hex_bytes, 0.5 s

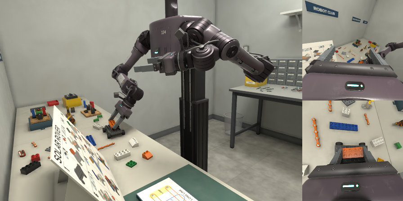R -232 367 981, -66 75 -11, -45 -28 85, 62. L -26 44 702, -92 7 38, 37 -16 92, 110. Base. Camera 1233, -1 25 97, 100 6 0

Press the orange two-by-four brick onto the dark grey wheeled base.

7E582682280080080085F800800800800800800000800800800
